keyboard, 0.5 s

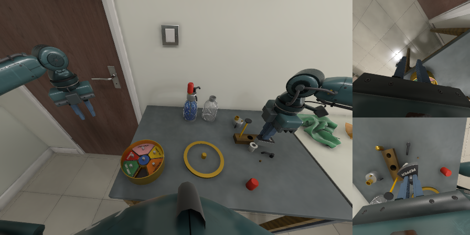R 334 358 299, 0 100 1, -7 1 -100, 10. L -349 317 366, 0 100 0, 85 0 53, 26. Base. Camera 1207, 0 67 74, 100 0 0

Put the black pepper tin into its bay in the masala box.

R> a88 r3 s74 e20 x10
